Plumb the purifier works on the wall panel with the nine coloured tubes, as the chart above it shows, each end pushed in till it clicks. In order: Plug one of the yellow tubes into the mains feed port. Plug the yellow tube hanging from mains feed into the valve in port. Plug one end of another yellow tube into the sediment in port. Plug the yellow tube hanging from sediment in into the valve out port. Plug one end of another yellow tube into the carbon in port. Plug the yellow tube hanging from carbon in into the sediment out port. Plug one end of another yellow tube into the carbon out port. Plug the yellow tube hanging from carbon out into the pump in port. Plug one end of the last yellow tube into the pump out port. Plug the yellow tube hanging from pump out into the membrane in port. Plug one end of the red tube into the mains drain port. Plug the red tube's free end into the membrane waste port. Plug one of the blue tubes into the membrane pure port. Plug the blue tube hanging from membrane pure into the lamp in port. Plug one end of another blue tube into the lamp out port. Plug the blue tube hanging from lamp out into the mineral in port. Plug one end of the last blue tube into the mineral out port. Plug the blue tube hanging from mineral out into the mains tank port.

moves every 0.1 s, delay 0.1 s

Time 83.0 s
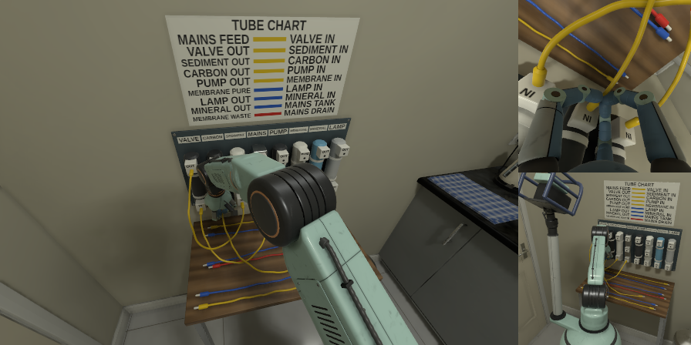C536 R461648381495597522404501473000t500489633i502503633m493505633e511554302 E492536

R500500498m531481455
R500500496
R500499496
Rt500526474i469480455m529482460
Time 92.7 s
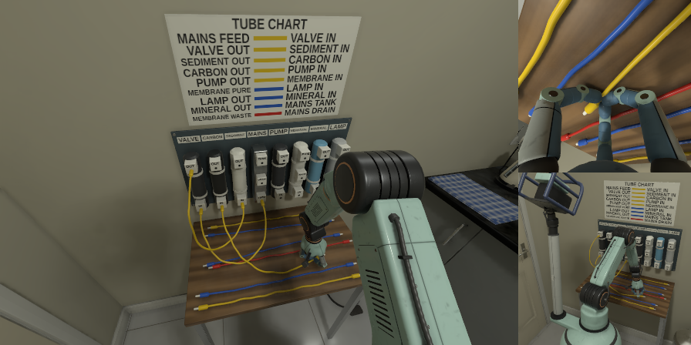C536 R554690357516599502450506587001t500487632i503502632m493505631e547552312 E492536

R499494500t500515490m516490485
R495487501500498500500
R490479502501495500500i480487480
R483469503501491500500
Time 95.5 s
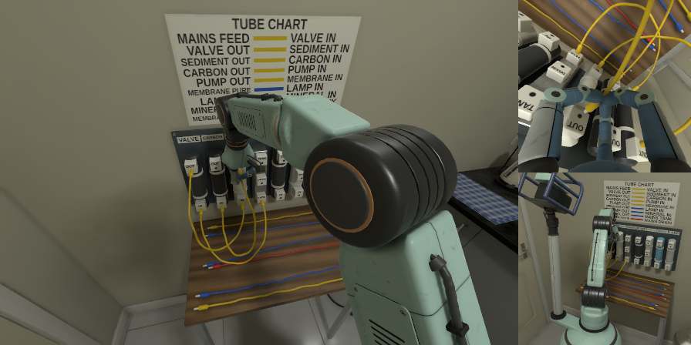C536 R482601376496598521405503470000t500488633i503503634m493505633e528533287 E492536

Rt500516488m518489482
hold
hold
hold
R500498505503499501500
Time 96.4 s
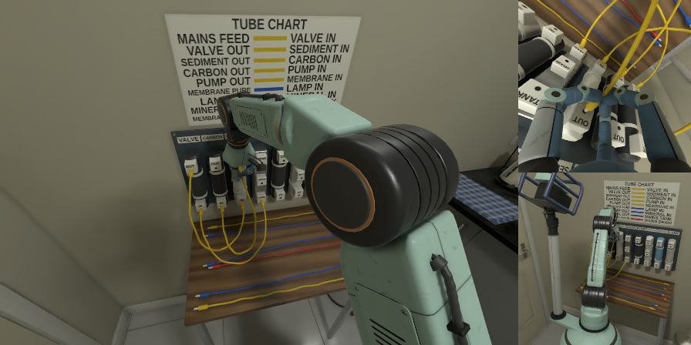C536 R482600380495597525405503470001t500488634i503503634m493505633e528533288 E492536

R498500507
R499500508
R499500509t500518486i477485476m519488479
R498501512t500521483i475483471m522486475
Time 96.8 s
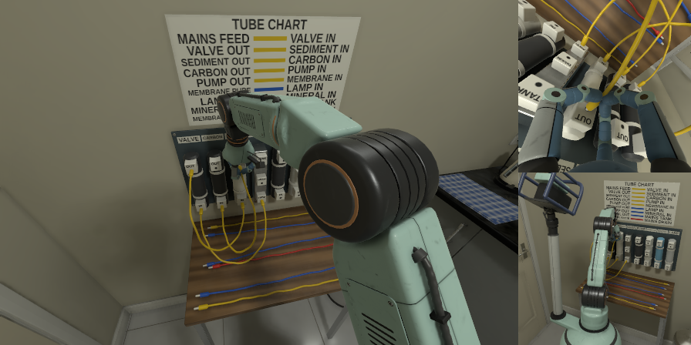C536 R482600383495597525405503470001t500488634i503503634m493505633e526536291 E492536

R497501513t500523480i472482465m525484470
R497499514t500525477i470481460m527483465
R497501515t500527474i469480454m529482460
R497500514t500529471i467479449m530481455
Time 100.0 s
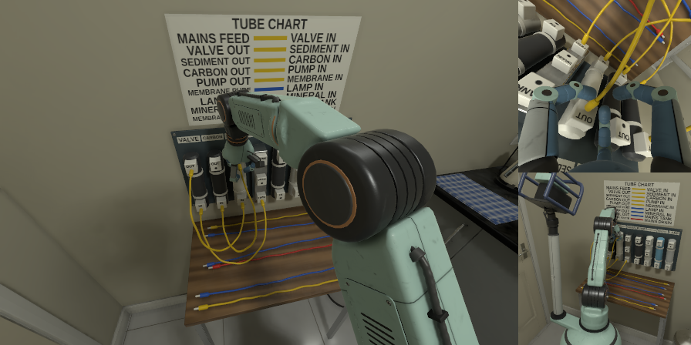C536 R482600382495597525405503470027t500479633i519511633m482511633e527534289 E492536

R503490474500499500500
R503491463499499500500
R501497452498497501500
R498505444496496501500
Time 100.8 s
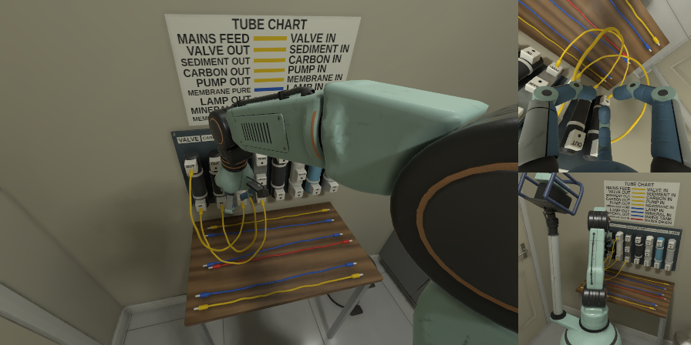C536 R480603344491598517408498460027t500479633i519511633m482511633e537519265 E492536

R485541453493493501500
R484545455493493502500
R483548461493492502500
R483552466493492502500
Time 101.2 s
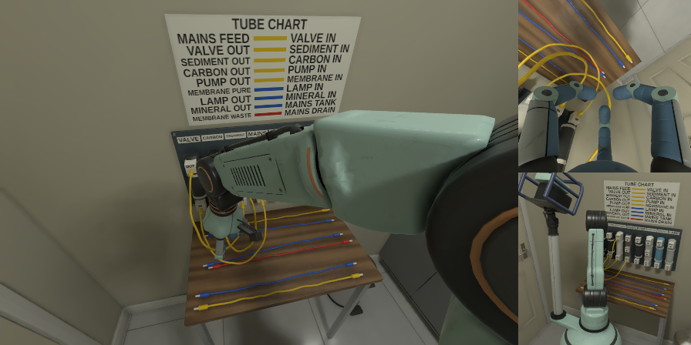C536 R474622323488599507413493450027t500479633i519511633m482511633e535519264 E492536

R481555475493493502500
R479557483493493501500
R476558493495494501500
R475559501496496501500
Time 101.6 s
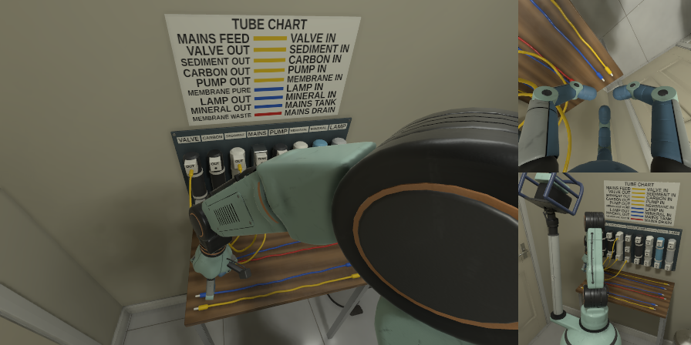C536 R465646312486599495419486442027t500479633i519511633m482511633e521528275 E492536

R477554505498498501500
R479546507499499501500
R484534506
R490522505
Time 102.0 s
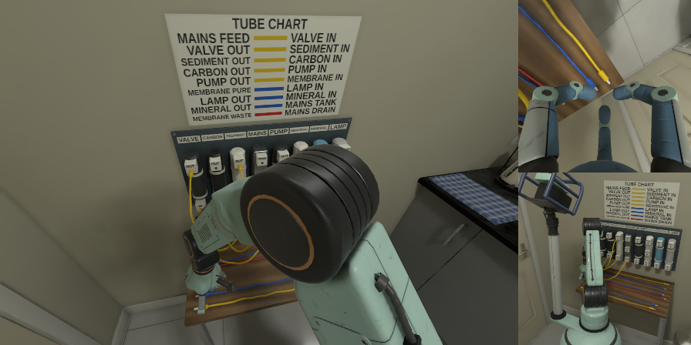C536 R455668314486599491421484440027t500479633i519511633m482511633e508541286 E492536

R495511503501500501500
hold
hold
hold
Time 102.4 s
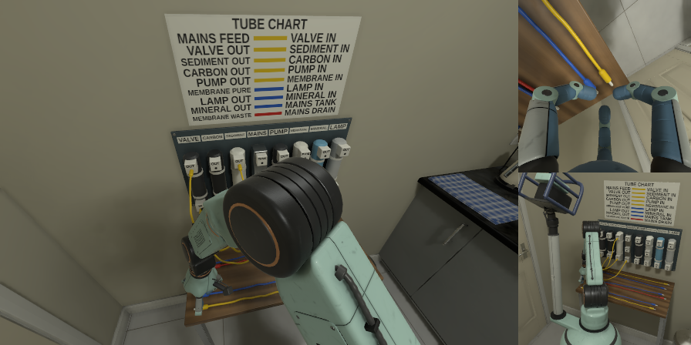C536 R453673315485599492422484440027t500479633i519511633m482511633e506543287 E492536

hold
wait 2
R502507501
R503516501500499500500
R505524501
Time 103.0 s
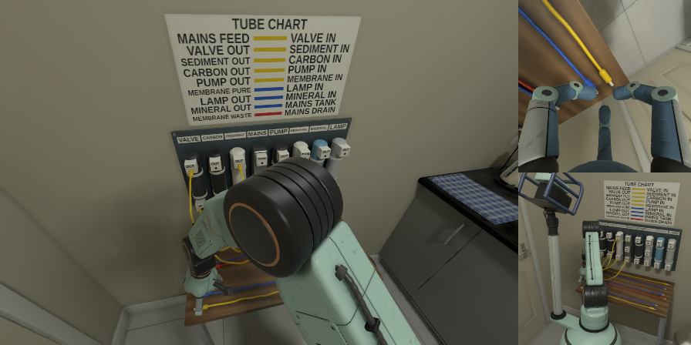C536 R454675315485599492422484440027t500479633i519511633m482511633e505545288 E492536

R506528501
R505526500
R503521499
R501515499
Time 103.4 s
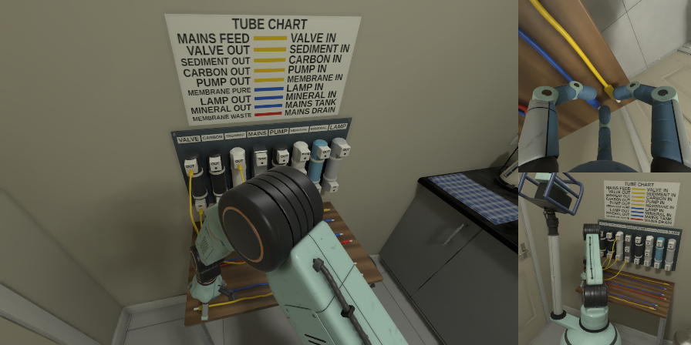C536 R456686315485599492422483440027t500479633i519511633m482511633e502551292 E492536

R501510500
hold
R500502500
hold
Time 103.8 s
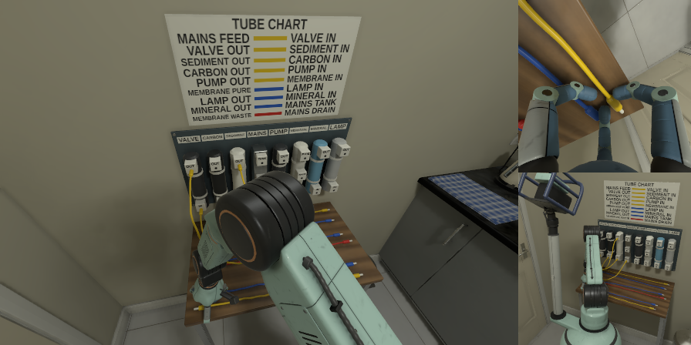C536 R456689315485599492422484440026t500480632i519511633m482511633e501552293 E492536

hold
Rt500499502
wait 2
R499501499t500504501i495497500m504497500
hold
R499501499m505497500
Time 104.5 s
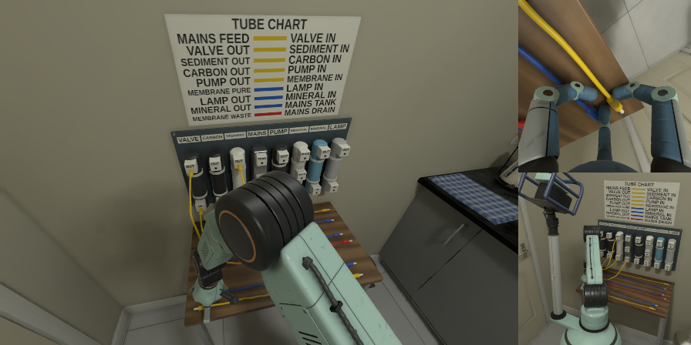C536 R456689315486599492422484440022t500482632i517510633m483509633e501552293 E492536

Rt500503501i495497500m505498500
Rt500503501i499500500m505498500
Rt500504500m500500499
Rt500504500
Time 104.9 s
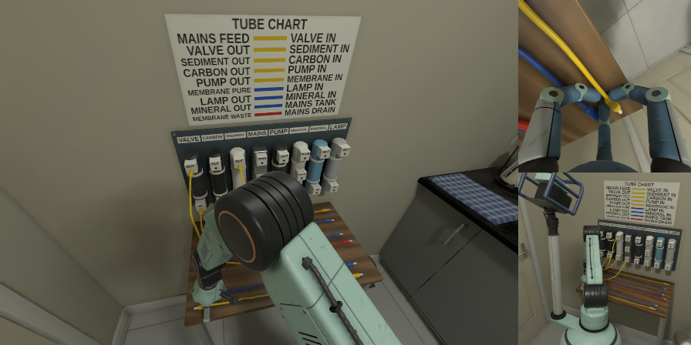C536 R456689315485599492422484440014t500486633i514508634m487507634e501552293 E492536

R500502500t500505500
Rt500504500
Rt500504500
Rt500504500
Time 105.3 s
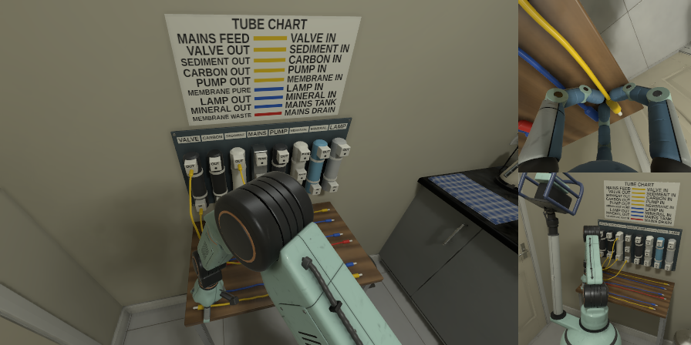C536 R456689315485599492422484440011t500491632i514509633m486507632e501553293 E492536

Rt500504500
Rt500505500
Rt500505500
Rt500505500i500498499
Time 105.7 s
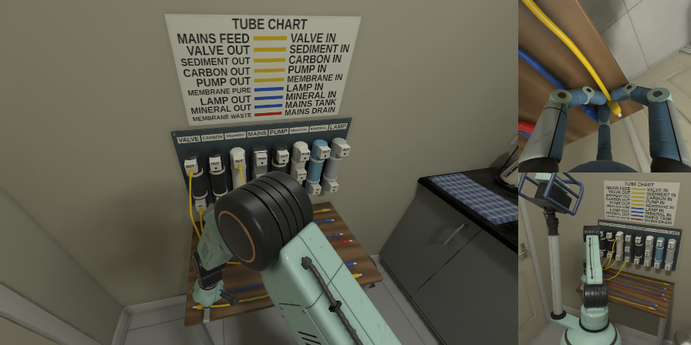C536 R456689315485599492422484440009t500496633i514510633m486507632e501553293 E492536

Rt500510492i485489488m515492490
Rt500520480i472481471m527485474
Rt500525470i467478456m531482461
Rt500523476i469479463m527485468
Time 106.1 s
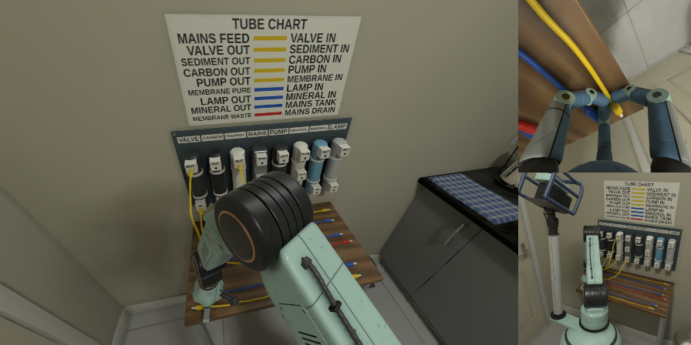C536 R456690315485599492422484440002t500499631i512511632m491505630e501553293 E492536

Rt500519482i473480471m524486475
Rt500518483i474480473m522487476
Rt500519482i473480472m523487475
R500497500t500520481i472480470m524487473
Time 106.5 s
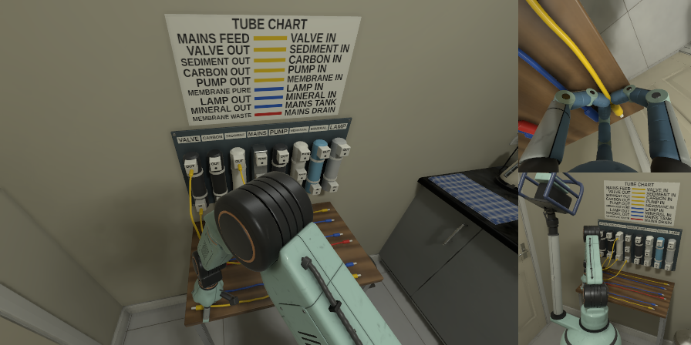C536 R456690315485599492422484440001t500499630i511511632m492504630e501553293 E492536

R499494500t500520480i472479469m524486472
R496491498i471479468m525486471
R491488496t500521479i471479467
R485481492i470479466m526485469
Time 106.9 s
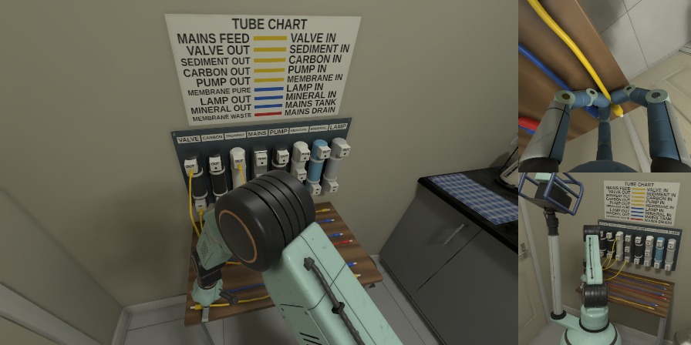C536 R455687315485599492422484440001t500500630i511511632m492504630e502550291 E492536

R481475488t500522478
R484467487t500522477i470478464m527485468
R489459487t500523476i469478463m527485466
R500451491i469478462
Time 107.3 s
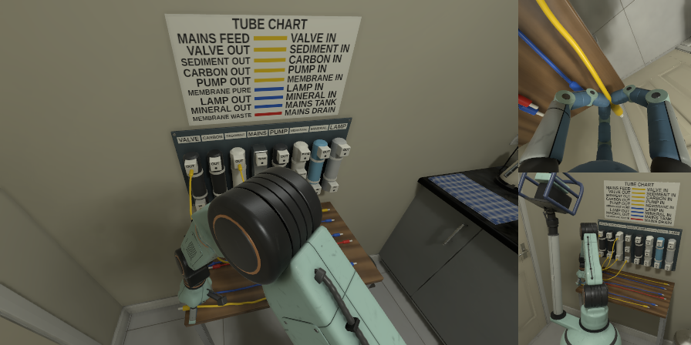C536 R448674310485599492422484440001t500500630i511511632m492504630e504542284 E492536

R511447496t500524474i468477459m528484463
R522446502500503500500
R531448506500507499500
R537451510500513499500
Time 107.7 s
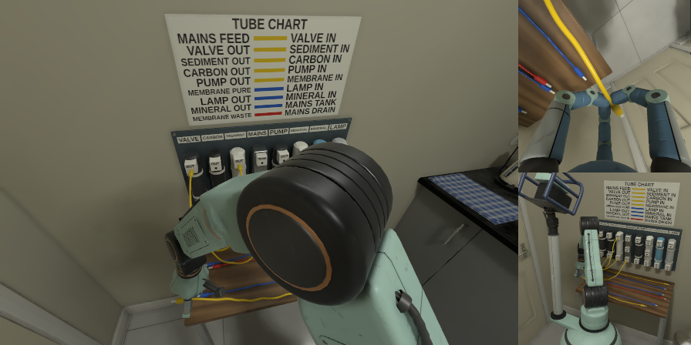C536 R454651309485599493420484442001t500500630i511511631m492505630e518529275 E492536

R540455513501518500500
R541457516501523500500
R540458520501526499500
R533460526501526499500
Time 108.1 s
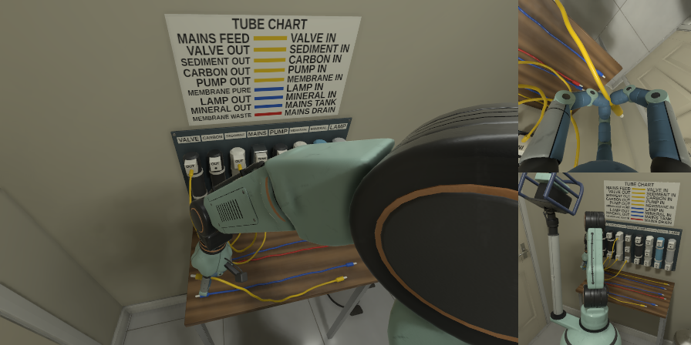C536 R471632315483599499407484467001t500500630i511511631m492505630e535520264 E492536

R525462532502526499500
R512464540502527499500
R500468546502527499500
R490474551502527499500
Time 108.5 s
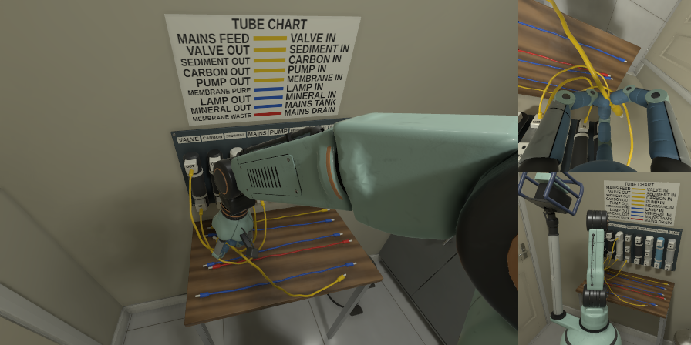C536 R480615331485599508401485506001t500500630i511511631m492505630e538519264 E492536

R483478554502526499500
R480481556502526500500
R479484556503526500500
R481487550503524500500
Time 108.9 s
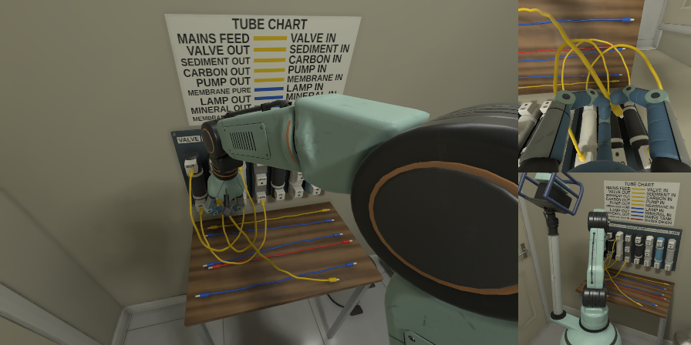C536 R473606354491598515411485543001t500500630i511511631m492505630e528527278 E492536

R483490542502521500500
R488493532502515500500
R492495521502509500500
R496497510502505501500t500524474
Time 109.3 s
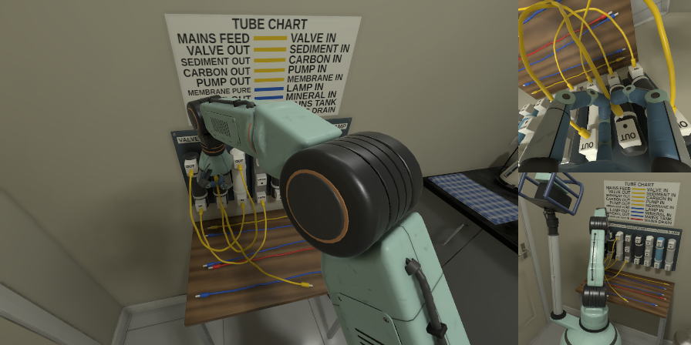C536 R467602371496598519426485565000t500500630i511511631m492505630e520537289 E492536

R499499503
hold
hold
hold
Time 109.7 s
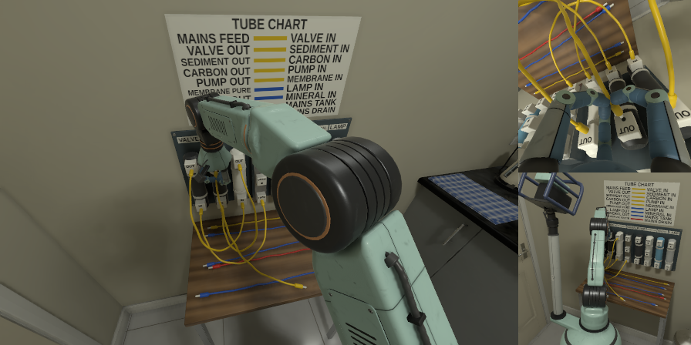C536 R466601373496598520428483567000t500500630i511511631m492505630e520537289 E492536

hold
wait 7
R499501504499501500500
R498502507499502499500
R498502509
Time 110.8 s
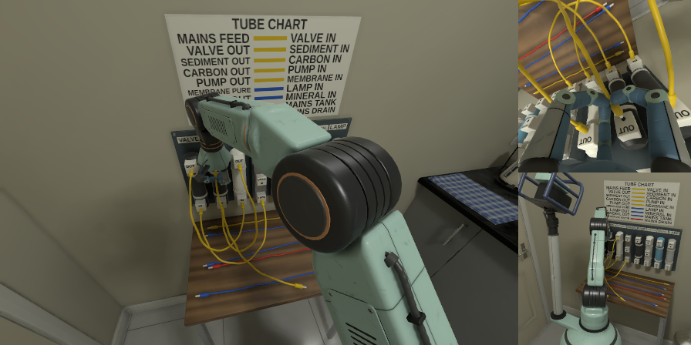C536 R466601374496598519429484568000t500500630i511511631m492505630e518539291 E492536

R498501508
R498500507
R498500507
R498500508
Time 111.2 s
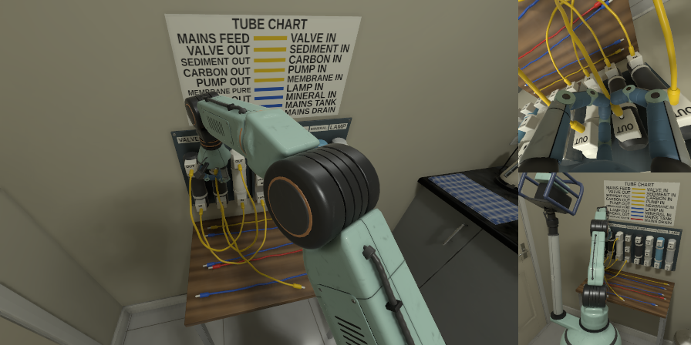C536 R465602377497598519429484569000t500500630i511511631m492505630e517542294 E492536

R498500510
R498500514m529484462
R497501517
R497500518
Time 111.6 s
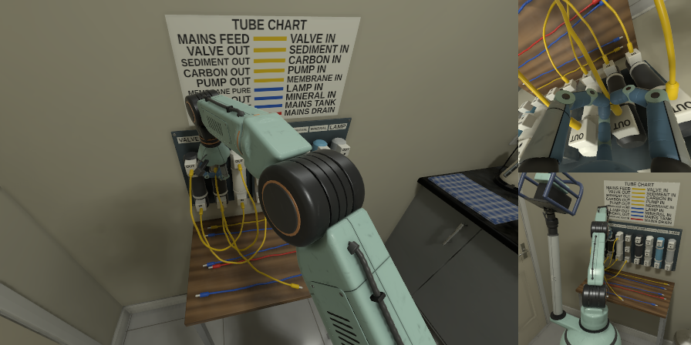C536 R464602380497598519429485569000t500499631i511510632m492503630e514547298 E492536

R497501520t500526473
R497501517
R498501514t500528472
R500501506
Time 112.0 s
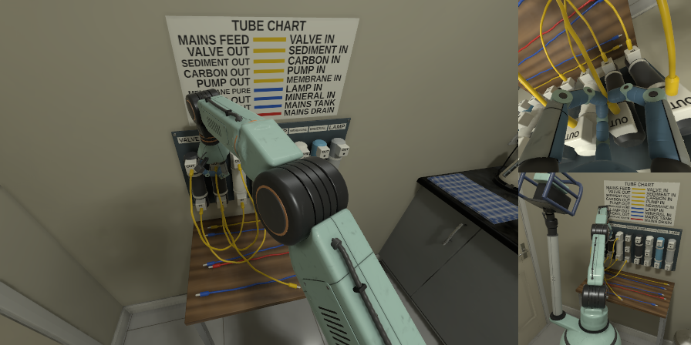C536 R463602384497598519429485568001t500495631i511506632m492500631e513550301 E492536

R502501498
R502501495
R502501494i468480458
R501500495t500527472i468479458
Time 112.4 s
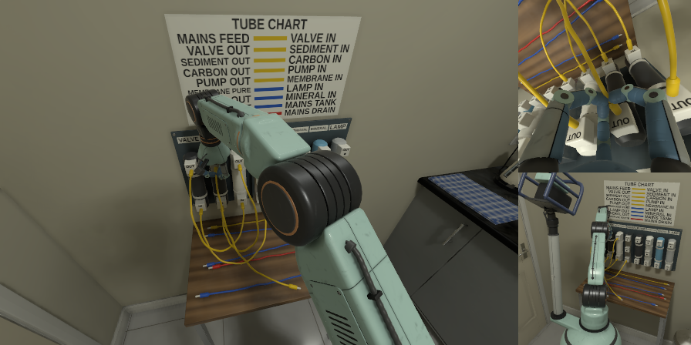C536 R464602380497598520429484569000t500498631i511509632m492503631e516544296 E492536

R501500497499500500500t500525475i470479463m528485465
Rt500526472i468478458m529484460
Rt500526471i468477457
R500499499m530483459
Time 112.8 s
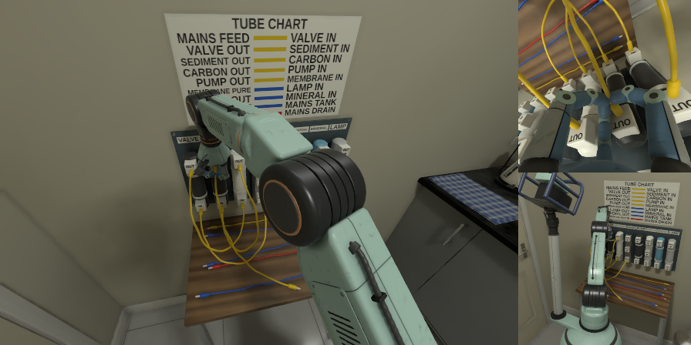C536 R464602379497598519429484569000t500500631i510510632m492504631e516544295 E492536

hold
hold
hold
Ri468477457
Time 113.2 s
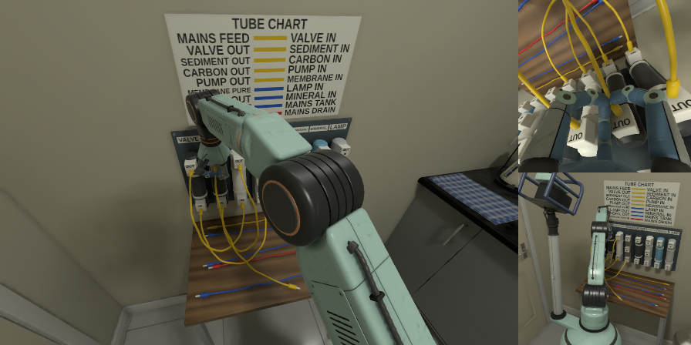C536 R464602380497598519429484569000t500500631i510510632m492504631e516545296 E492536

R500500498t500520479i472480467m525486469
R500501497t500501493i487488487m510494488
Rt500483502i504498499m493504500
Rt500479502i508501500m490507501
Rt500479503i509503501
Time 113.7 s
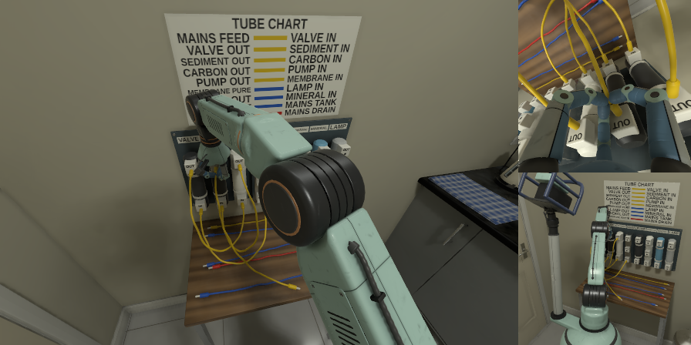C536 R464602379497598519429484569007t500491631i511509632m490504630e516545295 E492536

Rt500489500i508502501m493507503
Rt500498500i503501501m496503502
Rt500502499i500500501m499501500
Rt500503500i499500500
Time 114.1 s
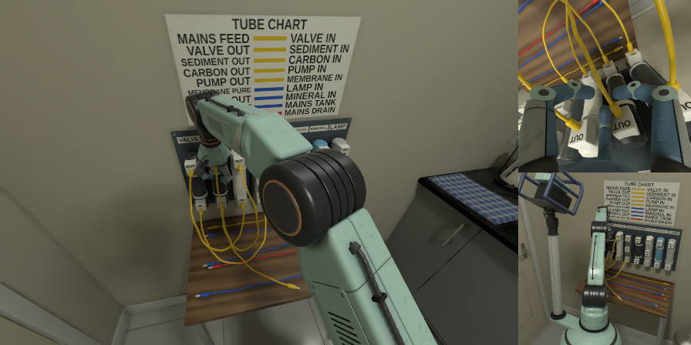C536 R464602379497598519429484569029t500477633i520511633m481511633e516544296 E492536

R501499499
R501499498
R501498497
R501495493m500500501
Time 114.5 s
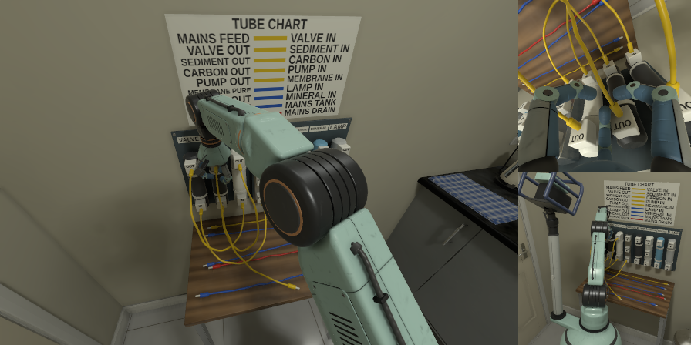C536 R465602379497598519429484569026t500479633i519511633m482511632e516543295 E492536

R502492488
R504490478500503500500
R507490467500506500500
R510493456500512501500
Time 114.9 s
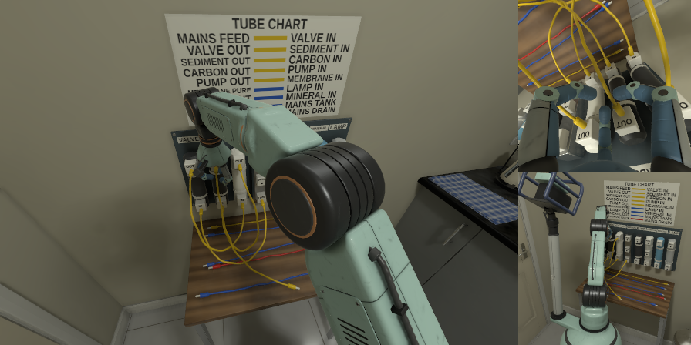C536 R466598371497598519431484571026t500479633i519511633m482511633e520535287 E492536

R513498449500518501500
R517503444500523501500
R521508443500526501500
R526514446499527501500
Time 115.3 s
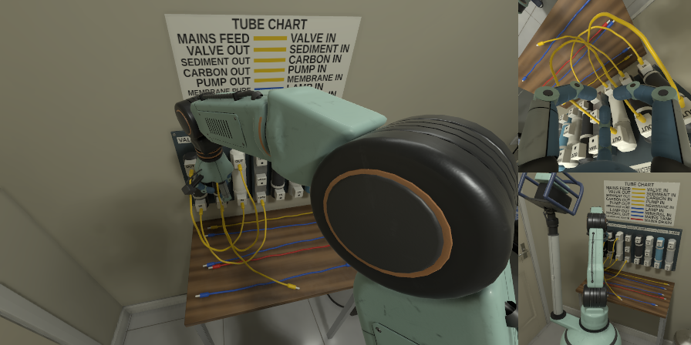C536 R473598349501598521454482587026t500479633i519511633m482511633e531522269 E492536

R530519450499528501500
R534524455499529501500
R538528460500528501500
R542532468500528501500
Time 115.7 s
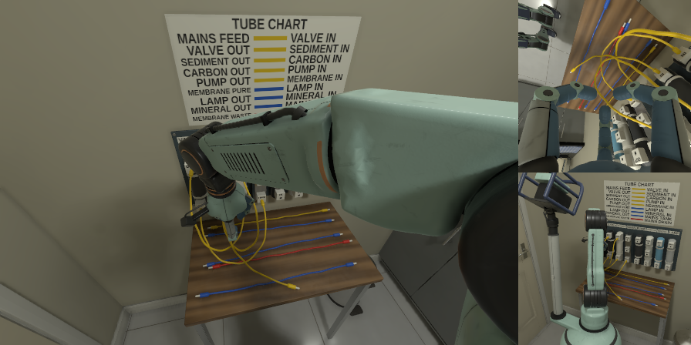C536 R486607328507598519494481598026t500479633i519511633m482511633e542516257 E492536

R544535475499528502500
R545538482499528501500
R545540488500528501500
R544542494500528501500
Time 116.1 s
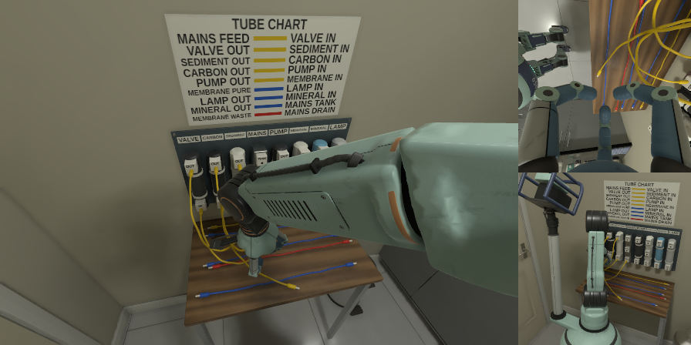C536 R506623318512598515535482592026t500479633i519511633m482511633e547515253 E492536

R543544498500528501500
R539547503500528501500
R535550507501528501500
R525552512501527501500
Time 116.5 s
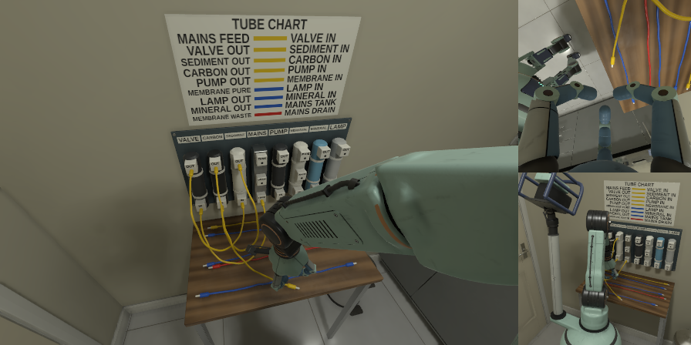C536 R524643318515598509571483569026t500479633i519511633m482511633e543518263 E492536

R515554516501528501500
R504550518501525501500
R496543516501521500500
R492532513501516500500
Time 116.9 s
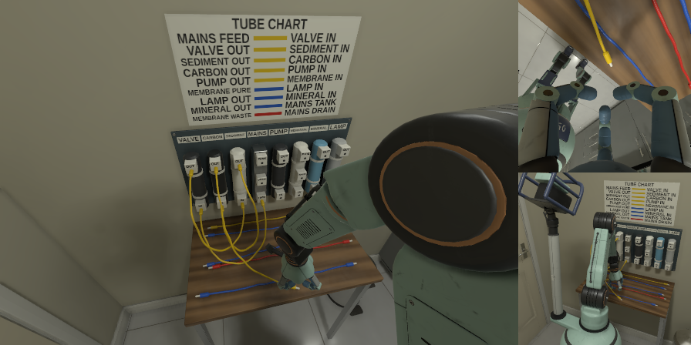C536 R530665324516599503592484536026t500479633i519511633m482511633e536529285 E492536

R491521509501511501500
R494510504
R498503501500501500500
R500500500500500500500
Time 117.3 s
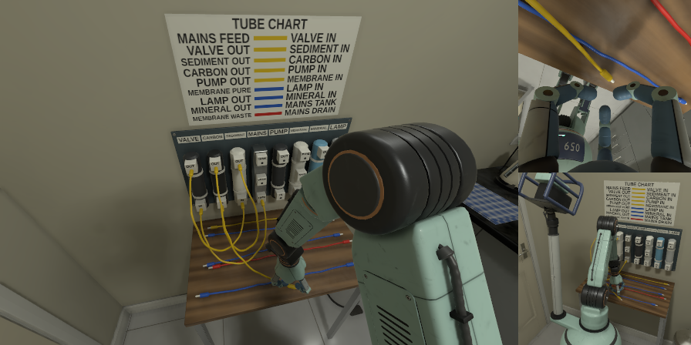C536 R527673327516599501596484523026t500479633i519511633m482511633e533533290 E492536

hold
hold
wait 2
R498506501497498505500
R497513502493495510500
